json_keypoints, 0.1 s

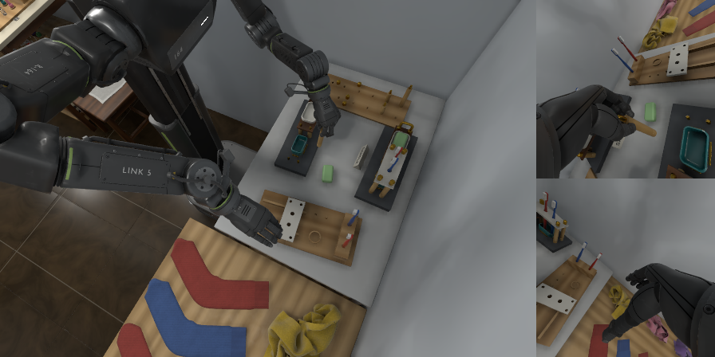R 470 -321 336, 0 0 -100, 100 0 0, 81, tips 13 -10 103, 18 89 104, 3 90 105, -11 90 102, -24 88 86. L 473 54 172, 1 0 -100, -82 57 -1, 8, tips 13 -30 104, 20 -49 105, 6 -52 105, -9 -36 47, -18 -35 43. Base. Camera 613 -443 978, -25 32 -92, 88 46 -8
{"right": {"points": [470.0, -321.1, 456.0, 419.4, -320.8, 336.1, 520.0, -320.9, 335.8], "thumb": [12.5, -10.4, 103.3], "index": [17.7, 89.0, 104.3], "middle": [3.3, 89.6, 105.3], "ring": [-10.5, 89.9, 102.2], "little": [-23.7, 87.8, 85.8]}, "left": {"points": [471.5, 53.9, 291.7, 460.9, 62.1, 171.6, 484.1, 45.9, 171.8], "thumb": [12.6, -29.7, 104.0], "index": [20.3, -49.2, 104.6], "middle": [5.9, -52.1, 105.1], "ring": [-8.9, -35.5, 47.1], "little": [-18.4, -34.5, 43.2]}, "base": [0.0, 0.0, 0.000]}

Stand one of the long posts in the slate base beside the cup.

{"right": {"points": [470.1, -321.0, 456.1, 419.5, -320.8, 336.2, 520.1, -320.8, 335.9]}, "left": {"points": [436.2, 4.9, 280.9, 428.6, 11.5, 161.0, 443.4, -1.9, 160.9], "thumb": [13.1, -40.2, 100.3], "index": [19.2, -44.8, 103.2], "middle": [5.5, -45.3, 102.2], "ring": [-9.1, -35.7, 46.7], "little": [-17.9, -34.1, 43.4]}, "base": [0.0, -0.1, 0.000]}
